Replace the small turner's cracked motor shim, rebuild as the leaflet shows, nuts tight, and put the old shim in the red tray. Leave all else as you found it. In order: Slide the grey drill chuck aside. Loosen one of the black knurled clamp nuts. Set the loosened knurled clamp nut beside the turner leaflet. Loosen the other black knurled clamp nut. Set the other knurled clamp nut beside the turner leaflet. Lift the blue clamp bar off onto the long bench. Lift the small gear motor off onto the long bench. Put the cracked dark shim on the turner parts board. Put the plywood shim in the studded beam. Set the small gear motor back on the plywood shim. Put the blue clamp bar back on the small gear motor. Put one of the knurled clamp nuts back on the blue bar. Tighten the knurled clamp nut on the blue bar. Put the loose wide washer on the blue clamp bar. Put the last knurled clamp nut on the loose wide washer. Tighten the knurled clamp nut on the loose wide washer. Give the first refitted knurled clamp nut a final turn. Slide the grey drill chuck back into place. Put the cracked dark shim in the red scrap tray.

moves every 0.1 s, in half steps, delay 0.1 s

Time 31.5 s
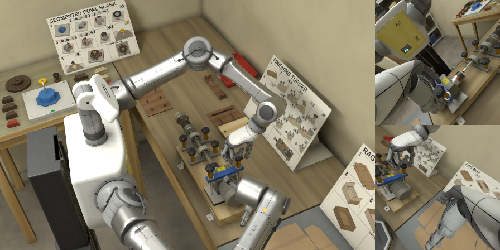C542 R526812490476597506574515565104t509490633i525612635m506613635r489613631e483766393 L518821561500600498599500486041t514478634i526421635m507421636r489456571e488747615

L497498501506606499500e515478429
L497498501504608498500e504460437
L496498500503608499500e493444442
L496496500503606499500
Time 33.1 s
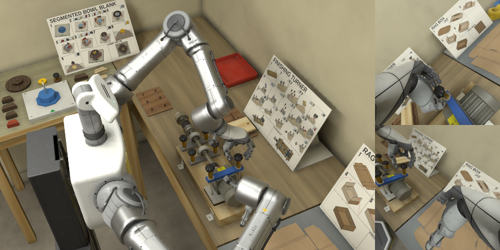C542 R526811490476597506574515565104t509490633i525612635m506613635r489613631e483766393 L518821560499600502400499499041t514478634i526421635m507421636r489456571e470726632

L496498502496588500500t501497500i500503500m500504500
L498496503497548498500t501495500i500505500m500506500
L497498501497518498500t501495500m500506500
Lt501496500i500505500m500506500
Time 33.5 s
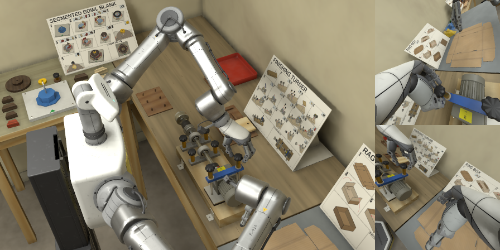C542 R526811490476597506574515565104t509490633i525612635m507613635r489613631e483766392 L518820561500600501408500540032t515473634i526425635m507426636r489456571e465729642

L497500501497500501500t501496500i500505500m500506500
L496498502497494501500t501496500i500505500m500506500
L496498502499482502500t500501500i500505500m500501499
L497500501500462500500i500502500
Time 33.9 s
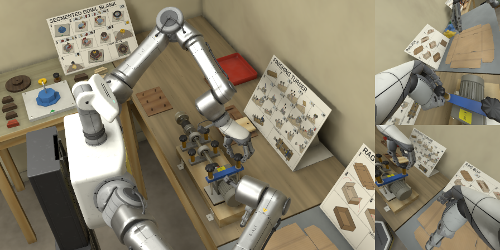C542 R526811490476597506574515565104t509490633i525612635m506613635r489613631e483766393 L518820561500600500406500535026t515472635i526430636m507429637r489456571e465729641

L497500501500440500500t501492498i499503499m500507497e529484449
L497498501500416500500t502484496i498506498m500510497r500500497
L496498502503400499500t502478494i498509497m499513496
L497498501503394499500t502480494r500500497e553488399
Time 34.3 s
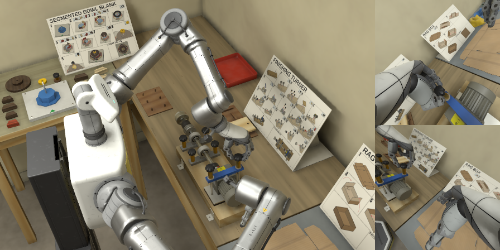C542 R526811490476597506574515565104t509490633i525612635m507613635r489613631e483766393 L518821561499600499402499481023t515470634i526431635m507430636r489456569e472726629

L497498501503392499500t501480494r500500497
L496498502503392499500t501481494r500500497
L496498502502392501500t501481494r500500497
L494498501502392501500t501481494r500499497
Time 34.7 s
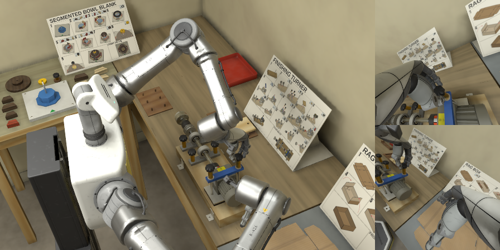C542 R526812490476597506574515565104t509490633i525612635m506613635r489613631e484766393 L518820561500600499444500417023t515470634i526431635m506431636r489456565e481727611

L496498500502394501500t501481494r500499497e533530443
L496498500500394500500t501481494r500499497
L496498500500394500500t501481494r500499498
L496498500500394500500t501481495i498509497
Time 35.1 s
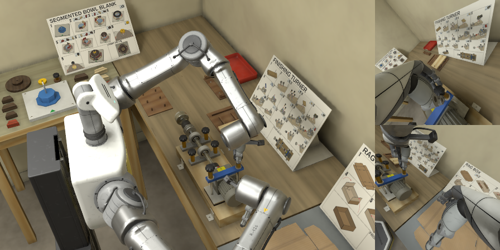C542 R526812490476597506574515565104t509490633i525612635m507613635r489613631e484766393 L518820561500600500518500402023t515469634i526431635m506430636r489455561e487734602

L496498500500396500500t500481495m500512495r500499499e513524487
L496498500498396499500t500482495e507516497
L496498500498394499500t500481494
L497498501497394501500t500482494
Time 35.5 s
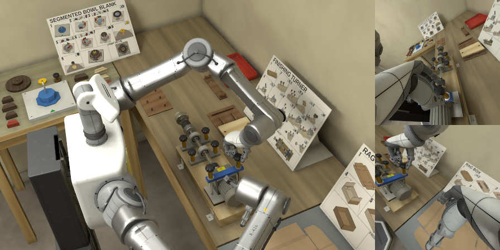C542 R526812490476597506574515565104t509490633i525612635m506613635r489613631e483766393 L518820561500600501582500442023t515469634i526431635m506431636r489454560e488739603

L497498501497394501500t500482494e499528548
L496498500498394499500t500482494
L496498500498394499500t500482495
R497498501 L497498501498396499500t500481494
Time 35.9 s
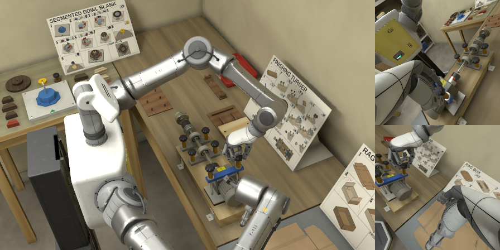C542 R526811490476597506574515565104t509490633i525612635m506613635r489613631e483766392 L518820561500600501599500516023t515470634i526431635m506431636r489454560e486742616

L497498501498394499500t500481495
L498498499498394499500t499481495
L498498499498394499500t499481495
L499498502498394499500t499481495
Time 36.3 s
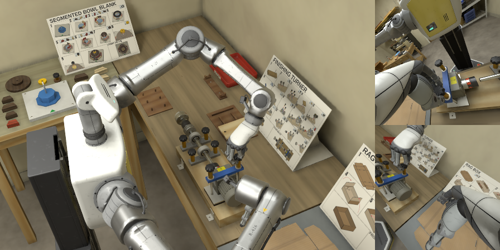C542 R526811491476597506574515565104t509490633i525612635m506613635r489613631e483766392 L518820561500600501552499586023t515470634i526432635m506431635r489454560e477741632

L499498502498394499500t499480494i499508498
L499498502497394498500t499480494
L499498502497414498500t499480494
L499498502497454498500t499480494
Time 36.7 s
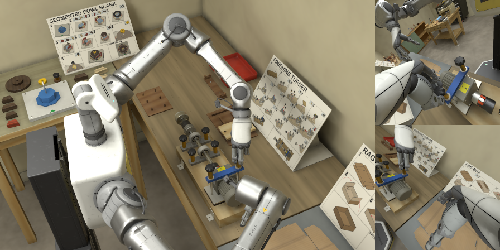C542 R526811490476597506574515565104t509490633i525612635m506613635r489613631e483766392 L518820560500600500492500600023t515470634i526432635m506431635r489454560e466733642

Lt499480494
L499498502t499480494
Lt499480494
L497498501500500500500t499489498i499504499m500506498
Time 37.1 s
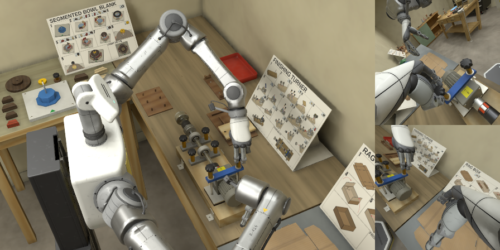C542 R526811490476597506574515565104t509490633i525612635m507613635r489613631e483766393 L518820561500600500485500599023t515470634i526432635m506431636r489454560e465732643

L499498502500496500500t500499500i500501500m500501500
L499498502500494500500t500501500i500499500m500499500
L497498501501494498500
L497500501501500498500t500500499i500499500
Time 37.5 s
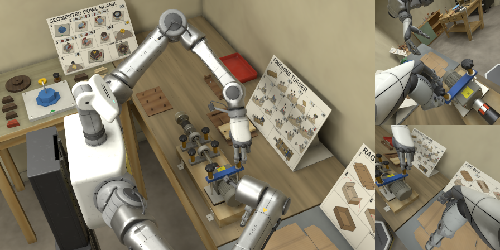C542 R526811490476597506574515565104t509490633i525612635m506613635r489613631e483766393 L518820561500600500481500598026t515472634i527430635m506429636r489454560e465731643

L497498501500510500500t500501500i500499500m500499500
L498498503500524500500t499504500i500495500m500495500
L498500503500540500500t499508500i499491500m500491499r500502505
L497500501500562500500t499505500i499493500r500503507
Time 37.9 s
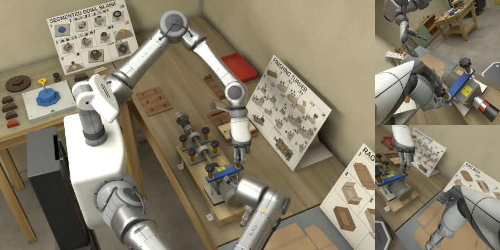C542 R526811490476597506574515565104t509490633i525612635m506613635r489613631e483766393 L518820561500600500498500600036t514476634i526425635m506424636r489455561e467734643

L497500501500584500500t500502500r500502507
L497498501500600500500t500499500m501499500r500500506
L497498501502606501500r500500504e565532428
L498498499502608501500
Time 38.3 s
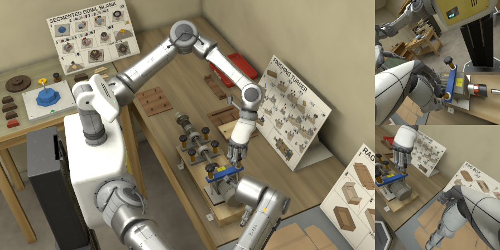C542 R526811490476597506574515565104t509490633i525612635m506613635r489613631e483766393 L518820561501600499568500573041t514478634i526421635m507420635r489457571e477742634

L498500499502608501500
L496500500502606501500e548508407
L497498501503606499500
L497496501503606499500
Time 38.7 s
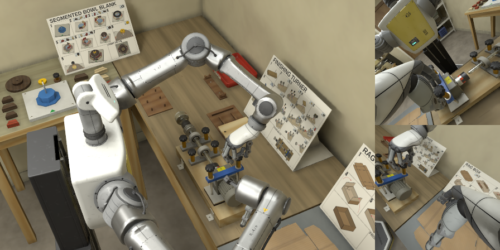C542 R526812490476597506574515565104t509490633i525612635m506613635r489613631e483766393 L518820560500600498600500505041t514478634i526421635m507420635r489457571e486744617

L497498501504606500500
L496498502504608498500
L497498501504608498500
L496498502503608499500e499466452
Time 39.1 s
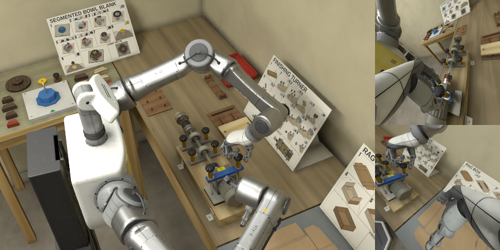C542 R526811490476597506574515565104t509490633i525612635m506613635r489613631e484766393 L518820561500600499575499434041t514478634i526421635m507420635r489457571e489741605

L496498500503606499500
L497496501501606498500
L497496501501608498500
L498498503501608498500
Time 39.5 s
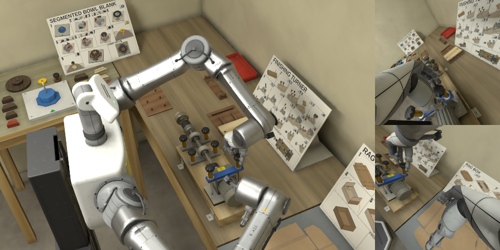C542 R526811490476597506574515565104t509490633i525612635m506613635r489613631e484766393 L518820560499600499517499401041t514478634i526421635m507420635r489457571e486733602

L496498502501606498500e477460519
L496498502501606498500
L497496501501608498500
L497496501499608497500
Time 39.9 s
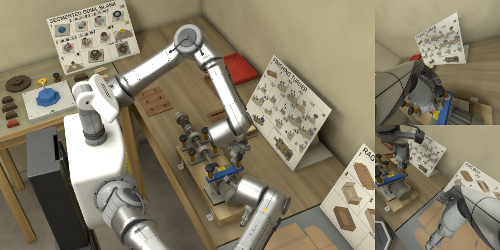C542 R526811490476597506574515565104t509490633i525612635m506613635r489613631e484766393 L518820560499600500443500418041t514478634i526421635m507420635r489457571e481726609

L496496502498606499500
L496498502498606499500e456496588
L496498502498606499500
L496498502498606499500
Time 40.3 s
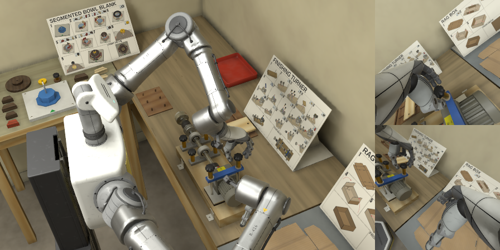C542 R526811490476597506574515565104t509490633i525612635m506613635r489613631e484766393 L518820560499600501401499490041t514478634i526421635m507420635r489457571e472724627

L496498502497606501500e450524594
L496498502496588500500t501497500i500503500m500503500
L499496502497550498500t501495500i500505500m500505500
L497498501497518498500t501495500i500505500
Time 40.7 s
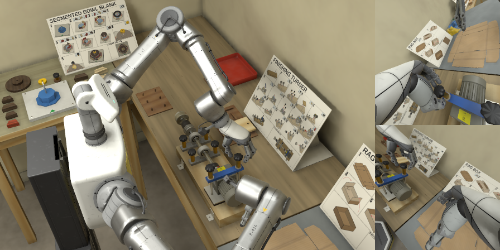C542 R526811491476597506574515565104t509490633i525612635m507613635r489613631e483766393 L518820561500600501408499539036t514475634i526424635m507423635r489457571e465728641

Lt501496500i500505500m500505500
Lt501496500i500505500m500505500
L497498501499496502500t501496500i500505500m500505500
L498498503499482502500t500501500i500505500m500505500
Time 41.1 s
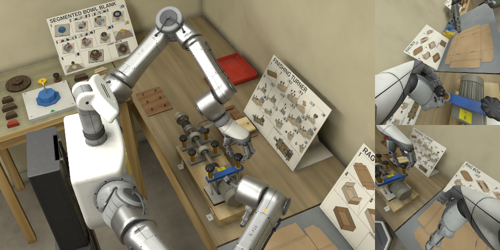C542 R526811490476597506574515565104t509490633i525612635m506613635r489613631e483766393 L518820561500600500408500539026t515472634i526430636m507429635r489457571e464728641

L497498501500462500500t500497499i500502499m500501499
L497500501501440498500t501488497i499505498m499504498r500500498
L496500500501416498500t502480495i498507498m499506497r500500497e542480427
L497498501500398500500t502479494i498509497m499508497r500500497
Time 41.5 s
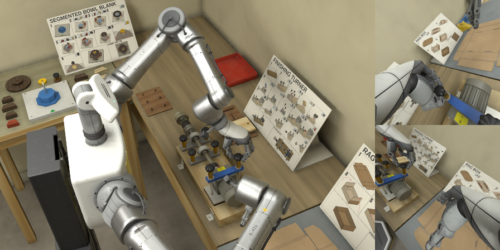C542 R526811490476597506574515565104t509490633i525612635m506613635r489613631e483766393 L518820561500600499400500500024t515470634i526430635m506430635r489457569e469725633

L498498499503392499500t502480494i498510497m500508497r500500497
L500498500503392499500t501481494i499511497m500509497r500500497e550498399
L499498502503392499500t501481494r500500497
L497498501502392501500t501480494m500508497r500499497
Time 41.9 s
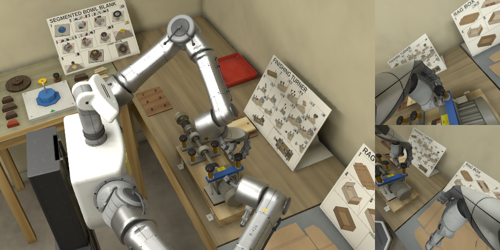C542 R526811490476597506574515565104t509490633i525612635m506613635r489613631e484766393 L518820561500600499436500423023t515470634i526431635m506431635r489456565e479725614

L497498501502394501500t501480494r500499497
L497498501502394501500t501480494i498510497r500499497e532530444
L497498501500392500500t501480494r500499498
L497498501500392500500t501480494r500499498
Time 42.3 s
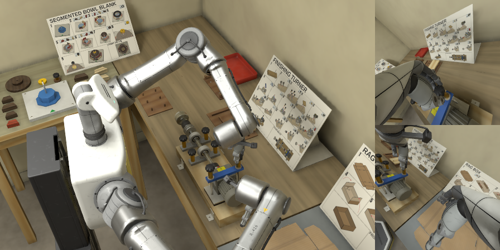C542 R526812490476597506574515565104t509490633i525612635m506613635r489613631e484766393 L518820561500600500508500400023t515470634i526431635m507431635r489455561e485731603

L497498501500392500500t501480494r500499499
L497498501500392500500t501480494r500499499
L497498501500394500500t501481494e514538508
L497498501499394502500t501481494
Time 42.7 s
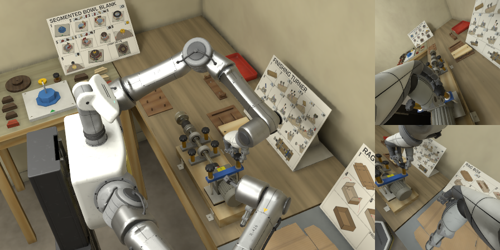C542 R526811490476597506574515565104t509490633i525612635m507613635r489613631e484766393 L518820561500600501575500434023t515470634i526431635m507431635r489454560e489739603

L496498502499394502500t501481495
L496498502498394499500t501481495
L496498502498394499500t501480494e490520559
L496498502498394499500t501481494
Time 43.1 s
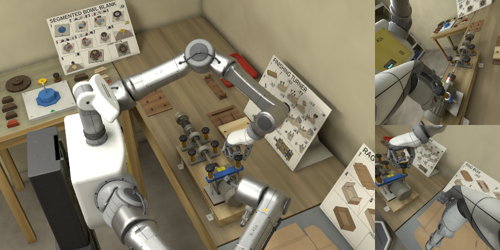C542 R526811490476597506574515565104t509490633i525612635m506613635r489613631e483766393 L518820561500600501600500496023t515470634i526431635m507431635r489454560e488744613

L497498501498394499500t501480494
L497498501498394499500t501480494
L496498502496394500500t501481494e454492582
L496498502497394498500t501481494
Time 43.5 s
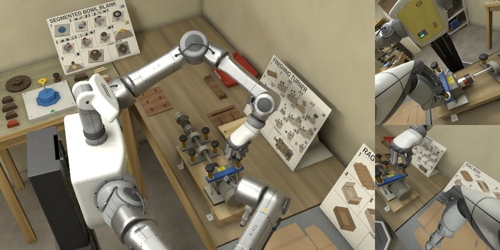C542 R526811491476597506574515565104t509490633i525612635m506613635r489613631e483766392 L518820561500600501574500567023t515470634i526431635m507431635r489454560e481743629

L496498500498394499500t501481494
L496498500498394499500t501480494
L497498501498392496500t501480494m500507498
L496496502498412496500t501480494
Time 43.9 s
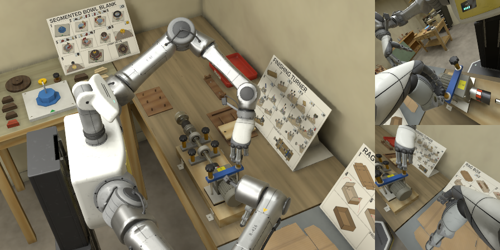C542 R526811491476597506574515565104t509490633i525612635m506613635r489613631e483766392 L518820561499600501497499600023t515470634i526431635m507431635r489454560e469736642

L494496501497454498500t501480494
Lt501480494
Lt501480494
L496498500t501480494
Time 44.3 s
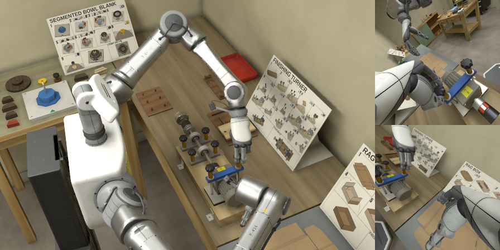C542 R526812490476597506574515565104t509490633i525612635m506613635r489613631e483766393 L518820561499600500486500599023t515470634i526431635m507431635r489454560e465733644

L496498500501498498500t500489497i499506498m500504498
L497498501501494498500t500499500i500501500m500501500
L497498501500494500500t500501500i500499500m500499500
L497498501500496500500
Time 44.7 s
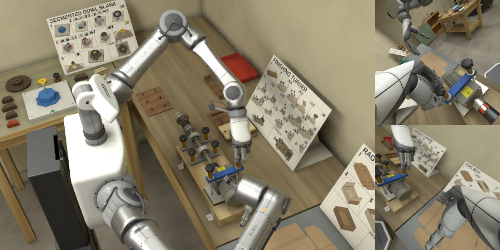C542 R526811490476597506574515565104t509490633i525612635m506613635r489613631e483766393 L518820561500600500483500598026t515472634i526430636m507430635r489454560e465732643

L497498501500500500500t500500499i500499500m500499500
L497498501500508500500i500499500m500499500
L496498502498524499500t499503500i500496500m500496500
L497498501498540499500t499507500i500491500m500492500r500502505
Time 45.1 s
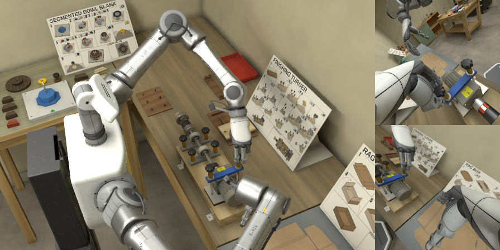C542 R526811490476597506574515565104t509490633i525612635m506613635r489613631e483766393 L518820561500600500490500599029t515474634i526428635m507428635r489454560e466734644

L497500501500562500500r500503507
L499500502503584499500t500502500i499496500r500503507
L499500502500600500500r500501506e561536443
L497500501500606500500m500499500
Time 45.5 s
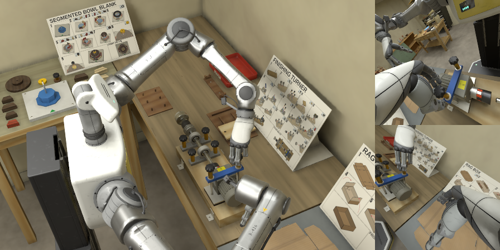C542 R526811490476597506574515565104t509490633i525612635m506613635r489613631e483766393 L518820561500600500545500590041t514479634i526421635m507421635r489457569e474741638

L496498500502606501500
L497498501503606499500r500499501
L497500501503608499500
L497500501503608499500
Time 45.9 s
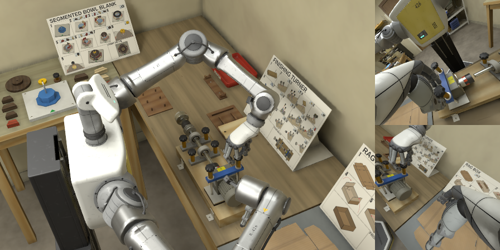C542 R526811490476597506574515565104t509490633i525612635m506613635r489613631e483766393 L518820561501600498597500524041t514478634i525421635m507421635r489456571e485745622

L497498501504606500500e533496412
L497498501504606500500
L497498501503608499500
L497498501503608499500e505472442
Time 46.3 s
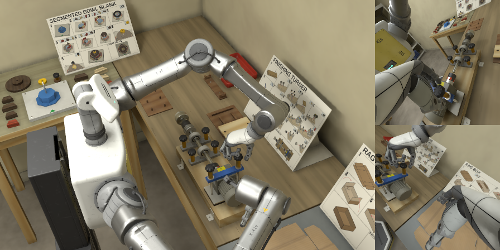C542 R526812490476597506574515565104t509490633i525612635m507613635r489613631e483766393 L518820560500600498586499449041t514478634i525421635m507421635r489456571e489743608

L497498501504606498500
L496498502504606498500
L496496502501608498500
L498496503501608498500
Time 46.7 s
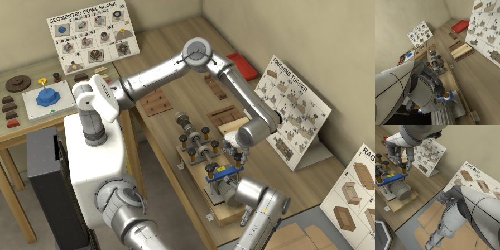C542 R526811490476597506574515565104t509490633i525612635m506613635r489613631e484766393 L518820560499600499526499404041t514478634i525421635m507421635r489456571e487736602

L498498503501608498500e480458506
L497498501501606498500
L497496501501606498500
L497496501501606498500
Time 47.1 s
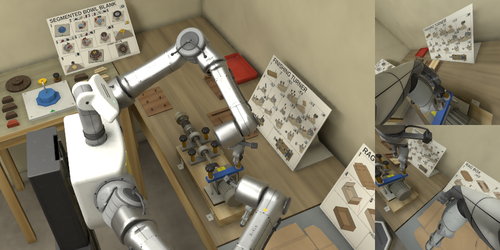C542 R526811490476597506574515565104t509490633i525612635m506613635r489613631e484766393 L518820560499600500452500413041t514478634i525421635m507421635r489456571e483728607

L496498502499606497500
L496498502498608499500e459484578
L496498502498608499500
L496496502498606499500
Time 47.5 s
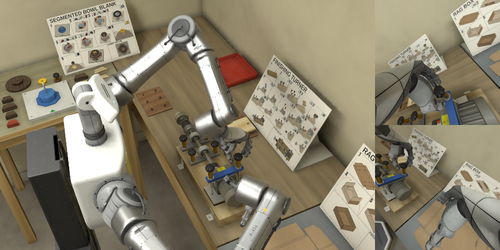C542 R526811490476597506574515565104t509490633i525612635m506613635r489613631e484766393 L518820560499600501404500471041t514478634i525421635m507421635r489456571e475724622

L496498502498606499500
L496498502497606501500
L496498502497588501500t500498500i500503500m500503500e459524571
L499496502497548498500t501496500i500505500m500505500
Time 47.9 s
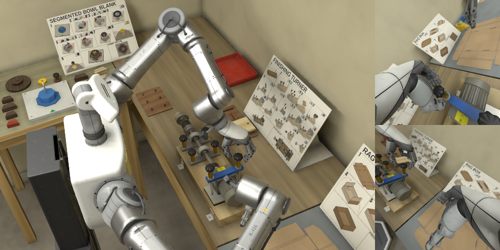C542 R526811491476597506574515565104t509490633i525612635m507613635r489613631e483766393 L518820561499600502407499537038t514477634i525423635m507422635r489456571e466729640

L500496500497518498500t501496500i500505500m500505500
L498498499t501496500i500505500m500505500
Li500505500m500505500
L496500502497494501500t500497500i500505500m500505500
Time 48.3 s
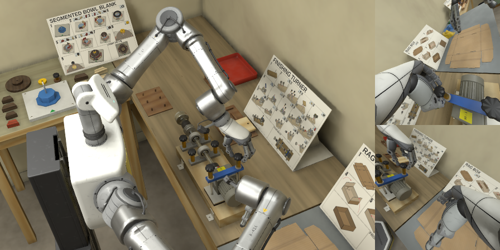C542 R526811490476597506574515565104t509490633i525612635m506613635r489613631e483766393 L518820560500600501409500540029t515473634i525429636m507428635r489456571e464729642

L496500502497482501500t501497500i500505500m500505500
L496500502500462500500t500501500i500503500m500501500
L496498502500440500500t500495499i499503499m499504498
L497498501500416500500t501487497i499507498m499507497r500500497e541480429
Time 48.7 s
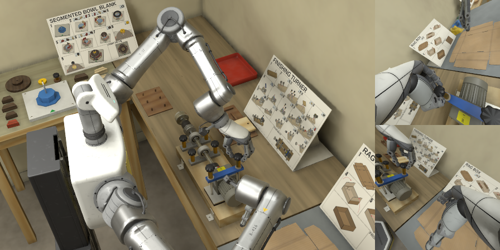C542 R526812490476597506574515565104t509490633i525612635m506613635r489613631e483766393 L518820560499600499400499508025t515472634i525431636m507430636r489456571e467728638

L497500501503400499500t502481495i499510497m499510496
L497498501503392499500t501482495i499510497r500500497
L496498502503392499500t501481495i498510497m500511496r500500497e550496399
L496498502503392499500t501482495r500500497
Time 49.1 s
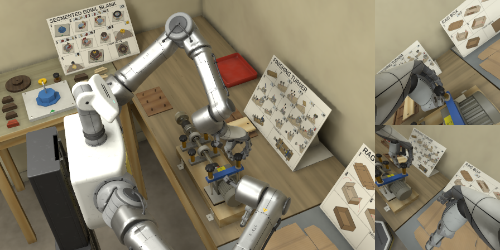C542 R526812490476597506574515565104t509490633i525612635m506613635r489613631e484766393 L518820561500600499422499437023t515470634i526433635m507430635r489456566e477725619

L494498501502394501500t501481495r500500497
L494498501502392501500t501481495r500499497
L494498501502392501500t501482495r500499497e534532441
L496498500502394501500t501481495r500499497
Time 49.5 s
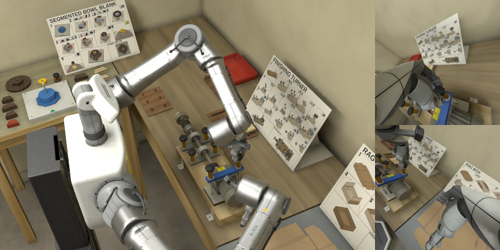C542 R526812490476597506574515565104t509490633i525612635m506613635r489613631e484766393 L518820561500600500489500401023t515470634i526432636m507430636r489455562e484729605

L496498500500396500500t501482495
L496500500500394500500t501482495r500499498e520536482
L496500500499394502500t501482495e513522482
L496498500499394502500t501482495r500499499
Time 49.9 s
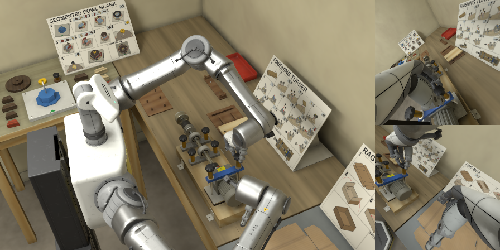C542 R526811491476597506574515565104t509490633i525612635m506613635r489613631e484766393 L518820561500600500554500416023t515470634i526432636m507430636r489454560e488735601

L496498500500396500500t501482495
L496500500498396499500t501482495e505532534
L496500500498394499500t501482495
L496498500498394499500t501482495
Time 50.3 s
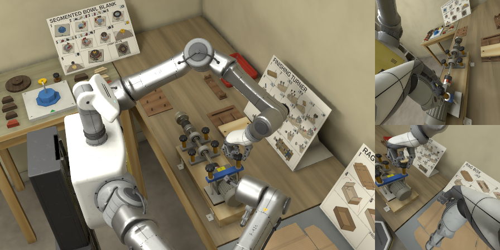C542 R526811491476597506574515565104t509490633i525612635m506613635r489613631e483766393 L518820561500600501597500477023t515470634i526432636m507430636r489454560e488740608

L498498499498394499500t501482495
L499500502498394499500t501482495
L498500503497394501500t501482495
L497500505497394498500t501482495
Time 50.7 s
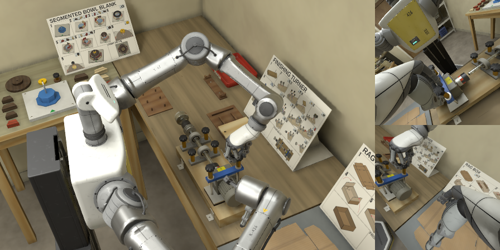C542 R526811490476597506574515565104t509490633i525612635m506613635r489613631e483766392 L518820560499600502586500552023t515470634i526432636m507430636r489454560e483742624

L497500505497394498500t500482495
L496500502497394498500t500482495
L496498502497394498500t500482495
L496498502499394497500t500482495
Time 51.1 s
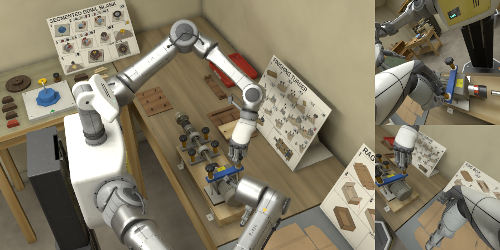C542 R526811490476597506574515565104t509490633i525612635m506613635r489613631e483766392 L518820561499600501515499599023t515470634i526432636m507430636r489454560e471737639

L496498502499414497500t500482495
L496498502498454496500t500481495
Lt500481495
Lt500481494
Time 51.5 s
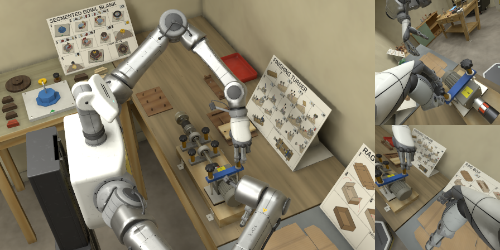C542 R526811490476597506574515565104t509490633i525612635m506613635r489613631e483766393 L518820561500600500485500599023t515470634i526433636m507431635r489454560e465731643

Lt500481494
Lt500481494
Lt500481495
L496498502t500481495
